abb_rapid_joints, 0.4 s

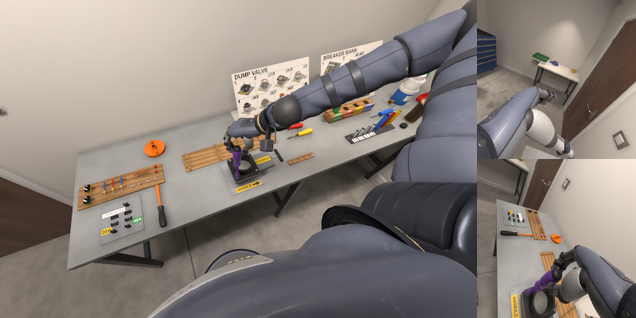R joints 119 54 -146 128 42 -19 58, 435 -153 1134, 2 10 -100, 69 72 8, 21, tips 14 29 124, 23 65 125, 6 63 125, -11 43 56, -22 42 51. L joints -2 139 22 138 -97 103 14, 399 405 1462, 74 40 -54, 48 -88 0, 96, tips 15 12 123, 21 -106 124, 4 -106 125, -13 -107 122, -28 -104 102. Torso joints 917. Base. Head -22 57. Camera 116 -25 1615, 50 -21 -84, -38 -92 0
T_ROB_R: MoveAbsJ [118.5,53.7,-146.1,128.1,42.1,-18.7,58.2], vmax, fine, tool0;
T_ROB_R: g_MoveTo 20.5;
T_ROB_R: Set_thumb [14.4,28.6,123.8];
T_ROB_R: Set_index [23.1,65.3,125.3];
T_ROB_R: Set_middle [5.7,63.1,124.6];
T_ROB_R: Set_ring [-10.5,42.7,56.4];
T_ROB_R: Set_little [-22.2,41.6,51.1];
T_ROB_L: MoveAbsJ [-1.5,138.9,22.2,138.3,-96.9,102.6,14.0], vmax, fine, tool0;
T_ROB_L: g_MoveTo 96.0;
T_ROB_L: Set_thumb [15.1,12.0,123.1];
T_ROB_L: Set_index [21.1,-105.7,124.2];
T_ROB_L: Set_middle [4.0,-106.2,125.3];
T_ROB_L: Set_ring [-12.5,-106.9,121.5];
T_ROB_L: Set_little [-28.1,-104.4,102.2];
Set_torso [916.9];
Set_base [0.0,0.0,0.0];
Set_head [-22.3,57.3];

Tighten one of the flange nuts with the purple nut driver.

T_ROB_R: MoveAbsJ [119.4,52.0,-147.2,123.2,81.3,-11.4,12.3], vmax, fine, tool0;
T_ROB_R: g_MoveTo 5.7;
T_ROB_R: Set_thumb [19.3,55.6,113.8];
T_ROB_R: Set_index [21.3,48.0,119.3];
T_ROB_R: Set_middle [5.7,55.1,121.6];
T_ROB_R: Set_ring [-10.2,42.6,56.7];
T_ROB_R: Set_little [-21.8,41.6,51.0];
T_ROB_L: MoveAbsJ [-1.5,138.8,22.1,138.2,-97.0,102.5,13.9], vmax, fine, tool0;
Set_head [-22.2,57.2];
